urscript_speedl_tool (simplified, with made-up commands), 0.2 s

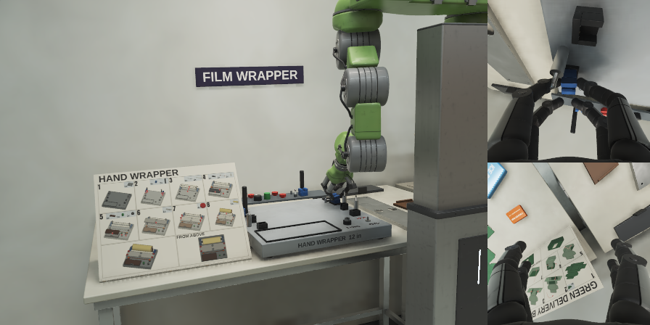R 859 148 1786, 0 100 0, -96 0 29, 126, tips 18 -74 147, 18 74 147, -18 74 147, -18 -74 147. L 330 368 1505, -6 80 60, -94 15 -30, 20, tips 18 18 147, 18 -18 147, -18 -15 146, -18 12 145. Base. Camera 462, -1 15 99, 100 4 0

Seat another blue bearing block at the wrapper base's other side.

right: speedl(in_tool([0.000, 0.000, 0.000, 0.00, 0.00, 0.00]), a=5)
right: rq_move(0)
right: set_thumb([0.000, 0.000, 0.000])
right: set_index([0.000, 0.000, 0.000])
right: set_middle([0.000, 0.000, 0.000])
right: set_ring([0.000, 0.000, 0.000])
left: speedl(in_tool([0.003, 0.007, -0.008, 0.00, 0.00, 0.00]), a=5)
left: rq_move(245)
left: set_thumb([0.000, -0.021, -0.003])
left: set_index([0.000, 0.037, -0.015])
left: set_middle([0.000, 0.031, -0.007])
left: set_ring([0.000, -0.034, -0.014])
set_base([0.000, 0.000, 0.00])
